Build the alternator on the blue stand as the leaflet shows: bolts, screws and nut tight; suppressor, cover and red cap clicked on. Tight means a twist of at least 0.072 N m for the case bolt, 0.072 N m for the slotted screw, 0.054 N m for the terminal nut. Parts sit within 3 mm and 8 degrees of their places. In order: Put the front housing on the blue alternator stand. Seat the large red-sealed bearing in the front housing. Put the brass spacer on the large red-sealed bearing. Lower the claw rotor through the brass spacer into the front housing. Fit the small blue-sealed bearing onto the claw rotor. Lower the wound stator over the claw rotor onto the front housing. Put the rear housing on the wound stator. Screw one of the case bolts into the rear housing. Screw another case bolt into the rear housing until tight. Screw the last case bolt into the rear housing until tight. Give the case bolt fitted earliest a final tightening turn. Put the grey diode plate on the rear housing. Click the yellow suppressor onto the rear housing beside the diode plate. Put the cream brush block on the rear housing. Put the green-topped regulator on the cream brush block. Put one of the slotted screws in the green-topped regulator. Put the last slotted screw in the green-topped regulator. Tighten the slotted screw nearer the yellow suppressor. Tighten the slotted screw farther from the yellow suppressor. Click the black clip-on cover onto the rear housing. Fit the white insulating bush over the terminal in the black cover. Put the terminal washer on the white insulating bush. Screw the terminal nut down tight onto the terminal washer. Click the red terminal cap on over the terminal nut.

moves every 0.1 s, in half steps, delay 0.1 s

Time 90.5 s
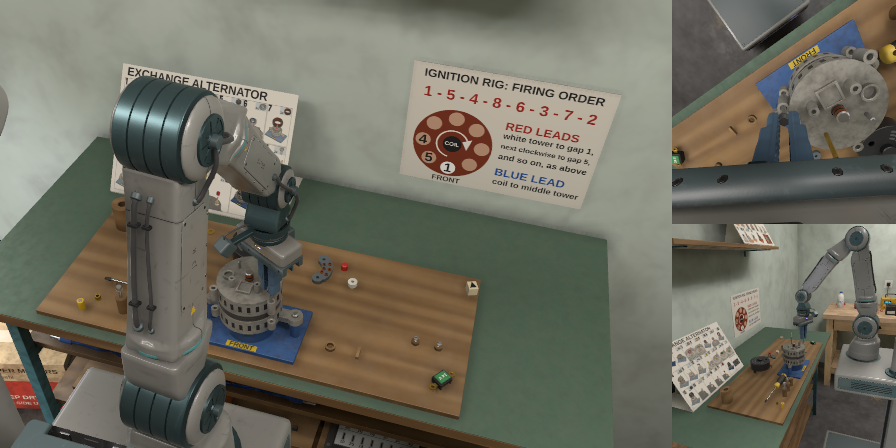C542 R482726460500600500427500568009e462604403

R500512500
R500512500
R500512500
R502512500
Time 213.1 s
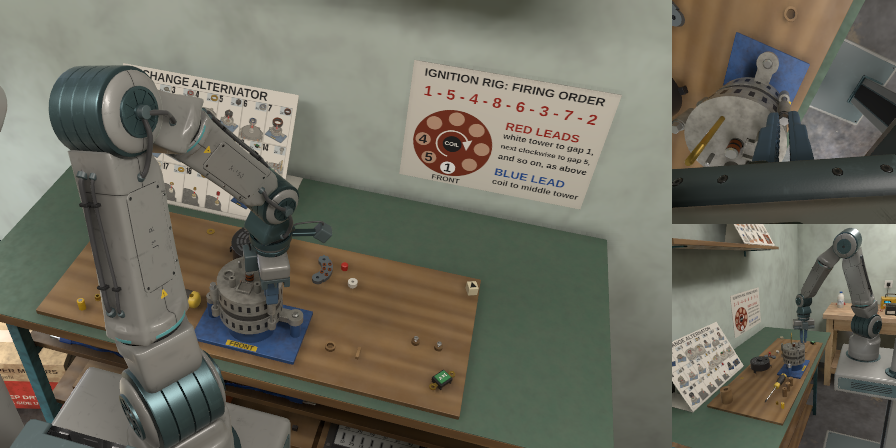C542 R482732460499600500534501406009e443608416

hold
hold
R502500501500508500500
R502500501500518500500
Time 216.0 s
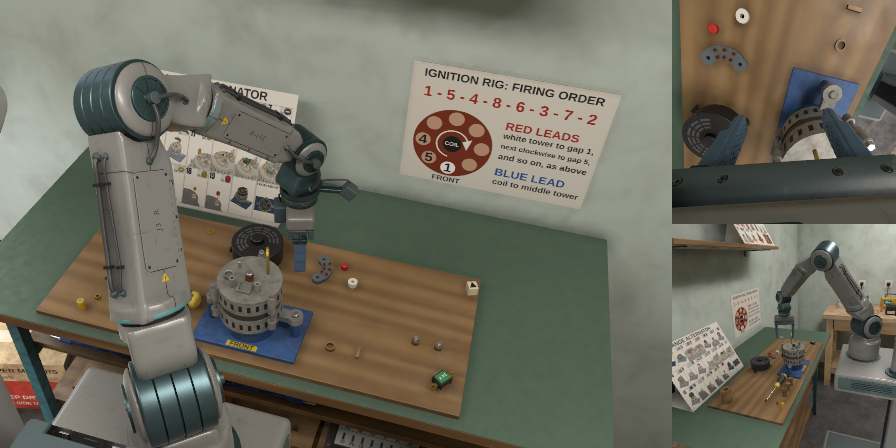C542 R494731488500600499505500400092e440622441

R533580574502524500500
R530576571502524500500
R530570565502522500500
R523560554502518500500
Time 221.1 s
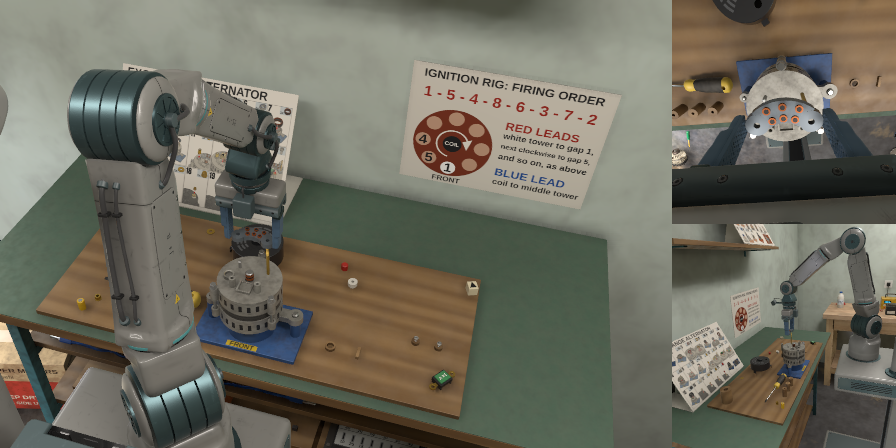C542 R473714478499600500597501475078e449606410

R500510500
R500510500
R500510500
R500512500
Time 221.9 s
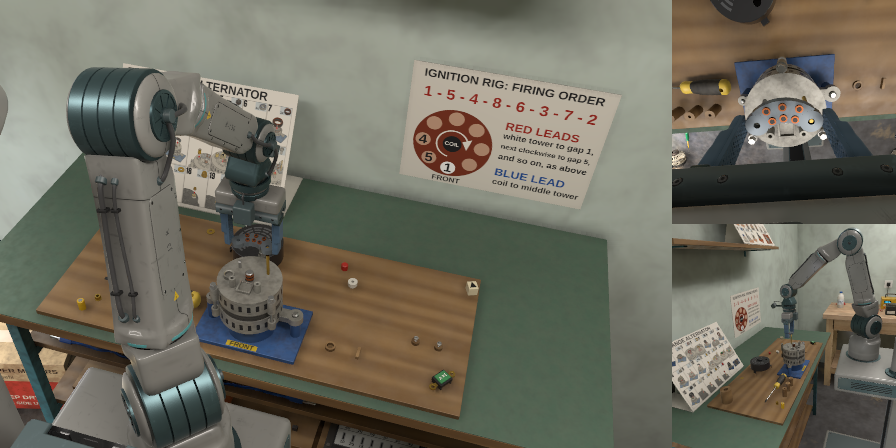C542 R473718478499600500597501475078e447607413

R500510500
R500510500
R500512500
R500512500
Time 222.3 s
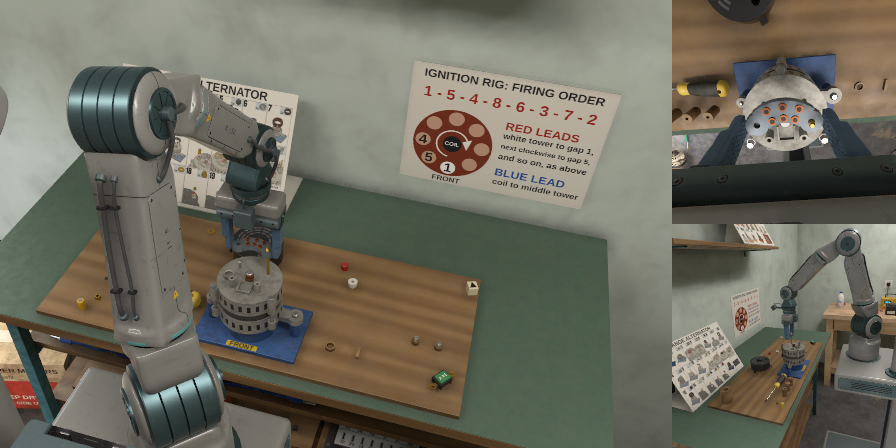C542 R473720478499600500597501475078e447607415

R500510500
R500510500
R500512500
R500512500
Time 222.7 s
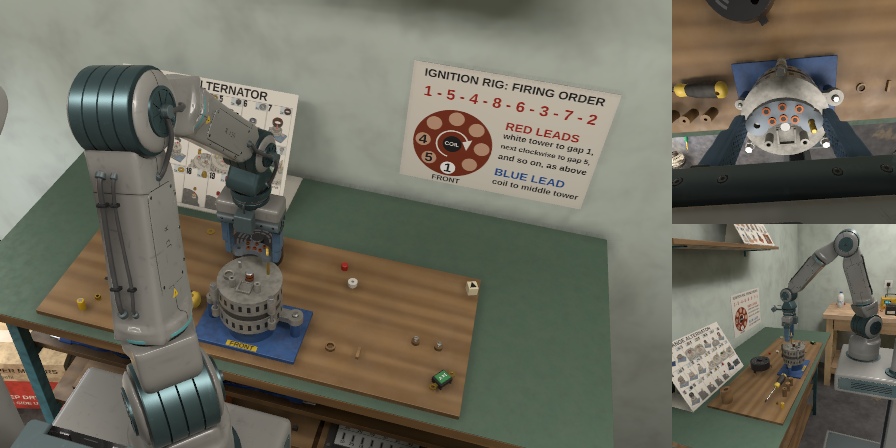C542 R473723478499600500597501475078e446608417

R500512500
R500512498
R500512498
R500510500
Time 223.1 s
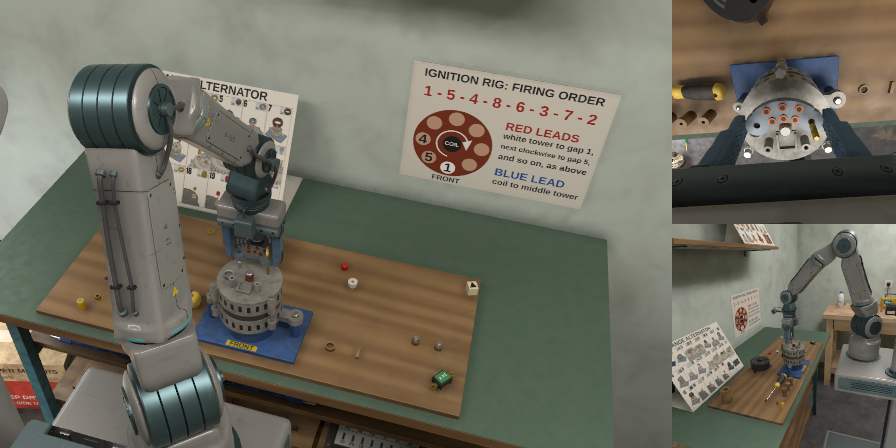C542 R473726478499600500597501475078e446609418

R500510500e491506513
R500512500
R500512500
R502510500
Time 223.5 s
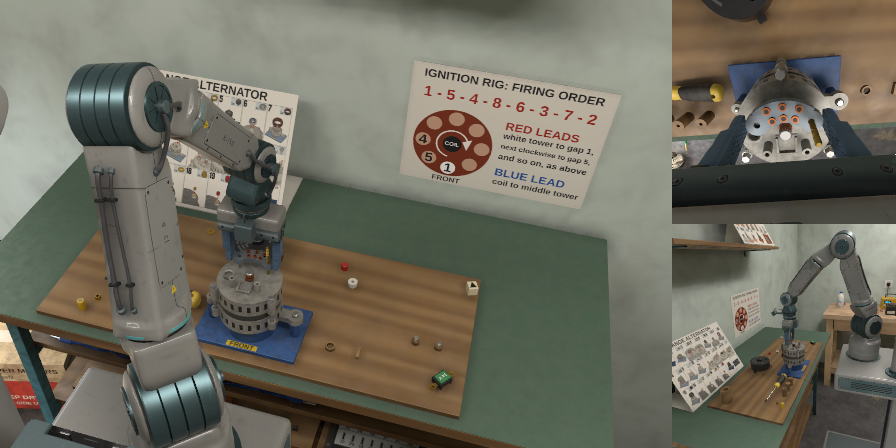C542 R472728478499600500597501475078e444609421

R502510500
R500512500
R500512500
R500512500
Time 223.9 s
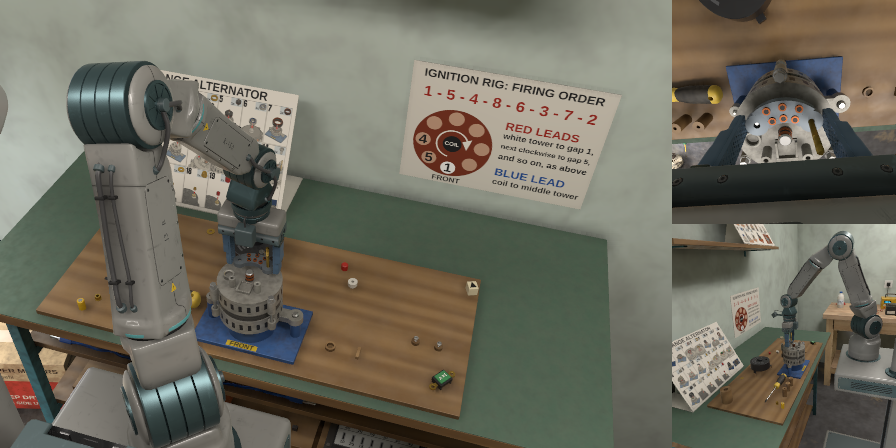C542 R473730478499600500597501475078e444610423

R500512500
R500512500
hold
R500500500
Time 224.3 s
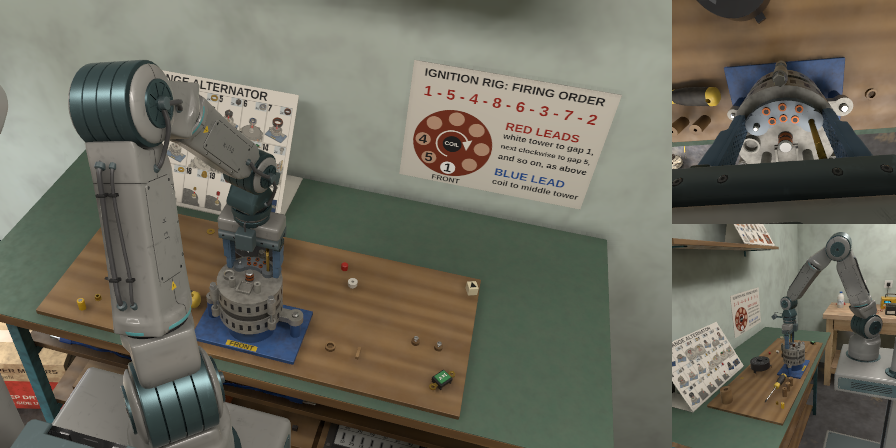C542 R473733479499600500597501475078e444611425

hold
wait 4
R500500500500500500510
hold
hold
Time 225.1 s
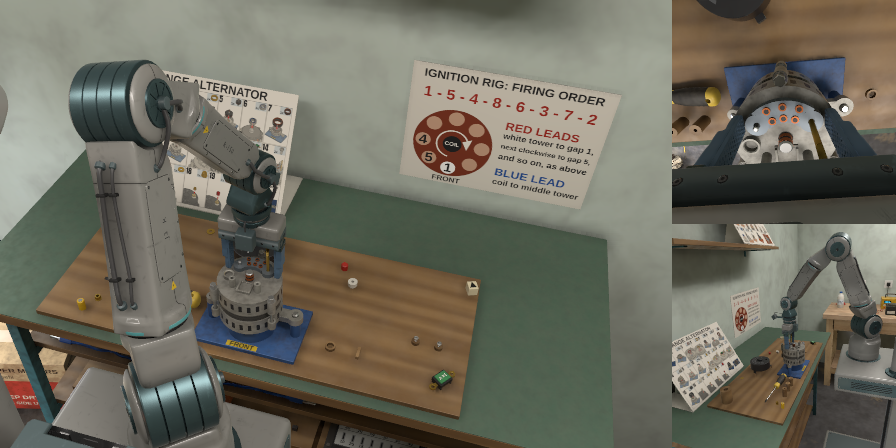C542 R473733479499600500597501475088e444611425

R500486500
R500468500
R500446500
R500432500
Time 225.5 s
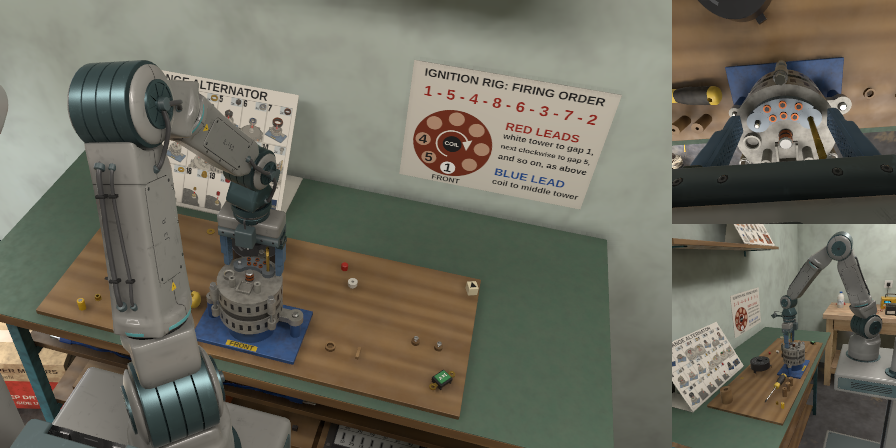C542 R473730479499600500597501475088e444610422

R494426499
R484430500
R461454501500498500500
R435484504498496500500
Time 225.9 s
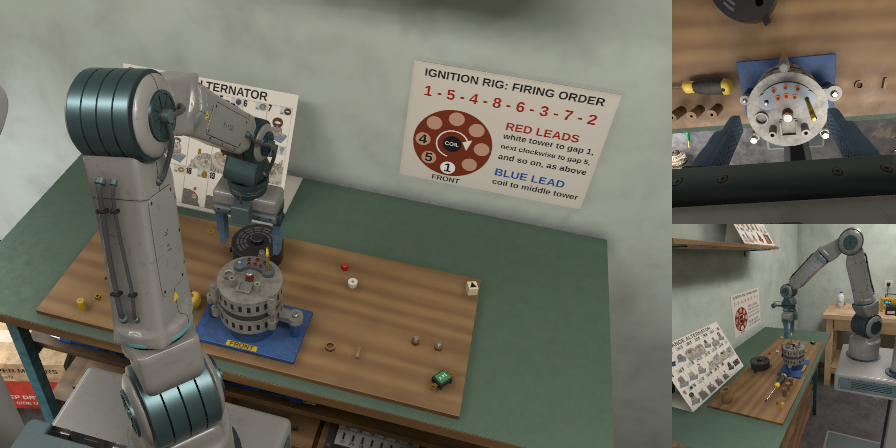C542 R471716478499600501597501475088e448606411

R413516507498494500500
R403536507500494500460
R401548506500494500460
R400550504500494500460
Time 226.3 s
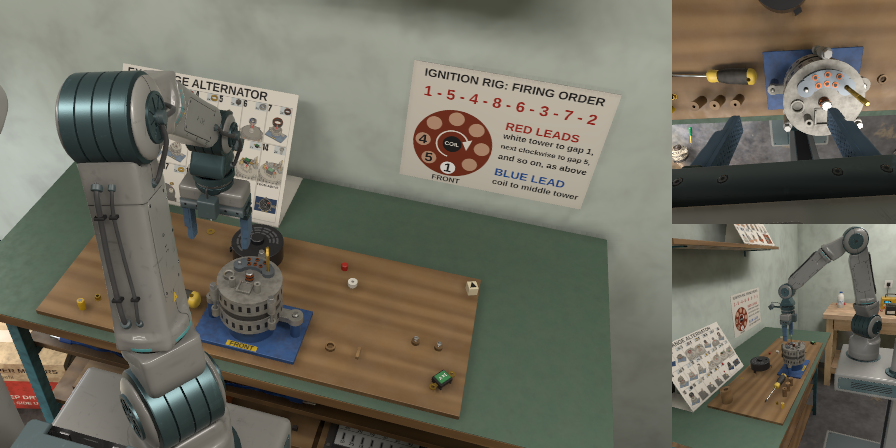C542 R455717479499600500598500478077e445606409

R401552506500494500480e445518528
R401552506e441522529
R401552506500496502500e441524529
R401552506500494502500
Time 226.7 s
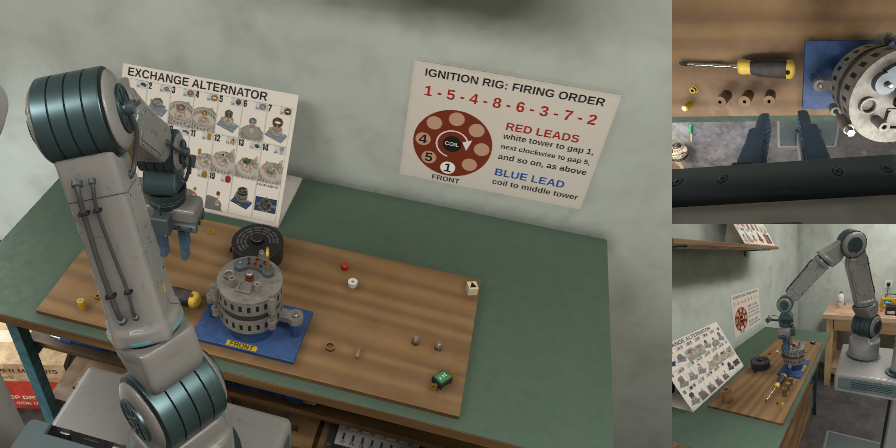C542 R434728480500600499598500482028e434610415

R400552504500494502500
R400552504500494500500
R401552506500494500500
R401552506500494502500
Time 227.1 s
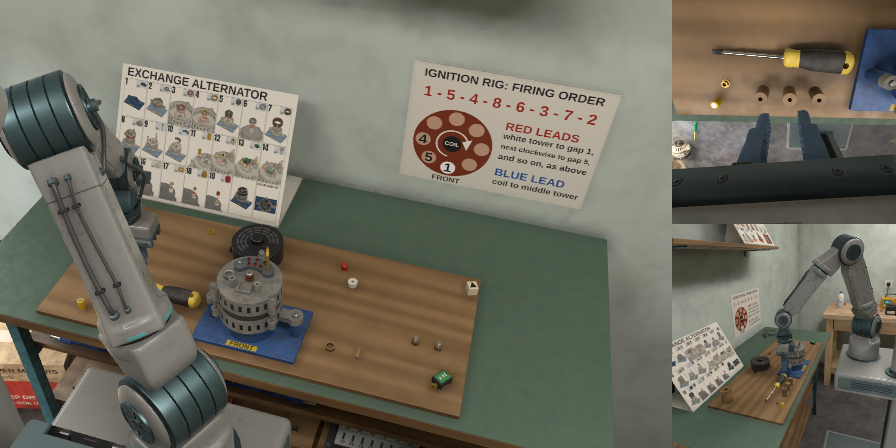C542 R414738480500600499599500486028e421616421

R406550504500494502500
R415546504502494501500
R429542505
R447538503500498502500e459534510
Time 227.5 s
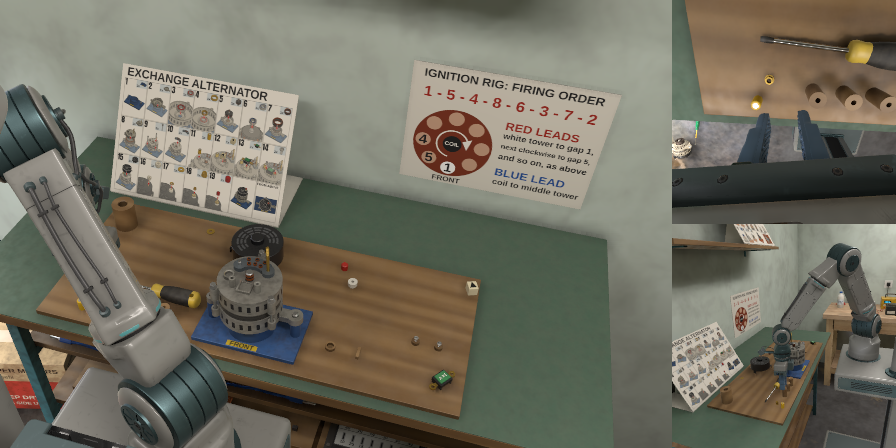C542 R394749481500600500599500490028e409624425

R469530501500498500500e471526509
R488522501e486516510
R498512500e496506507
Re499502504
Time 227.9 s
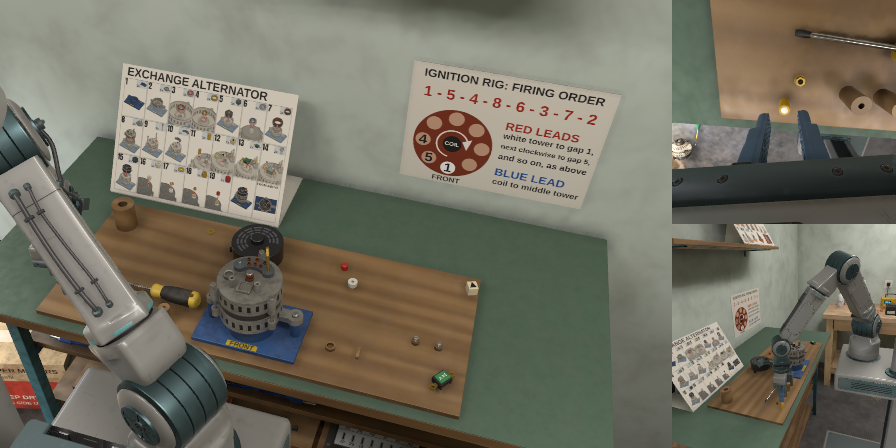C542 R386755481500600500600500491028e403630427

hold
hold
R502516500
R502530500
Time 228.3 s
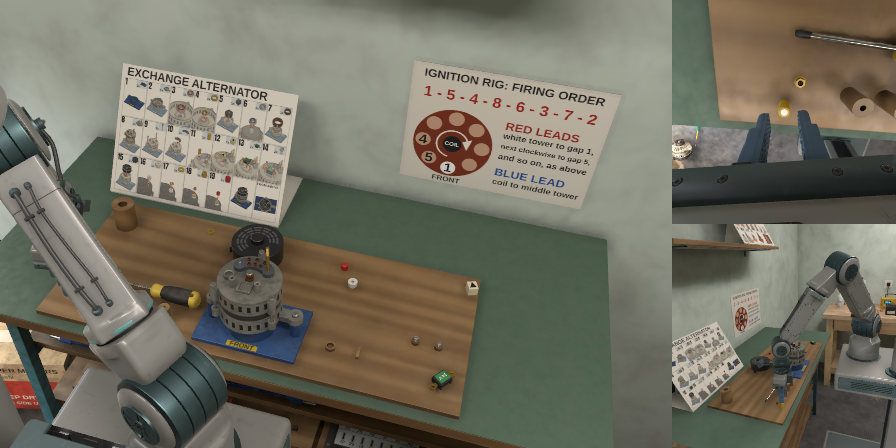C542 R386756481500600500600500491028e403630427

R500536500
R500530502
R500520500
R502512500
